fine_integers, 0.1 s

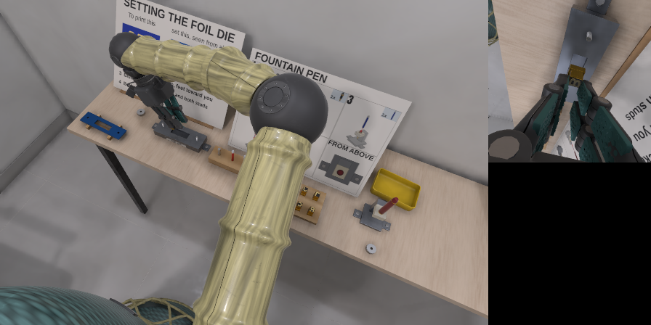R 664 201 83, 2 -42 -91, 100 6 -1, 14. Base. Camera 244 -206 801, 47 20 -86, 46 -88 5
66411,20129,8314,19174,20337,-4317,1411,0,0,0

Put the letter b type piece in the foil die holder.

66427,20108,8023,19149,20360,-4307,22,6,0,-3
